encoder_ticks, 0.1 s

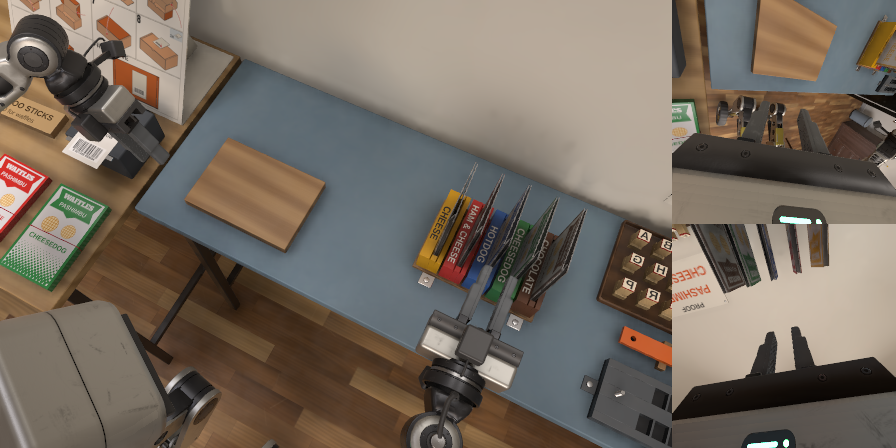R joints 99 73 -92 126 7 -41 -93, 547 -240 248, 98 21 3, -21 98 0, 22. L joints 97 70 -68 99 119 -95 50, 417 279 181, 10 -49 -87, 19 -85 50, 40. Torso joints 194. Base. Camera 254 -224 906, 32 26 -91, 63 -77 0
3170,2879,1000,3479,2126,1587,990,22,3147,2846,1270,3176,3399,965,2614,40,194,0,0,2048

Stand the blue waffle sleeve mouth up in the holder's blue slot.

done
